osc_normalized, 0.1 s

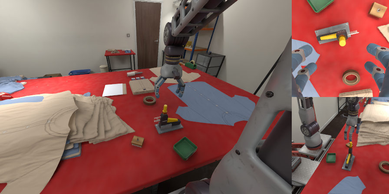R 704 -64 263, -1 0 -100, 22 98 -1, 94, tips 18 -56 147, 18 54 147, -18 54 147, -18 -54 147. Base. Camera 321 165 527, 80 -23 -55, -28 -96 0

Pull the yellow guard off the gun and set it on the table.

[0.015, 0.004, -0.064, -0.001, -0.001, -0.014, -0.25, 0.000, 0.017, 0.000, 0.000, -0.021, 0.000, 0.000, -0.021, 0.000, 0.000, 0.021, 0.000, 0.000, 0.000, 0.000]
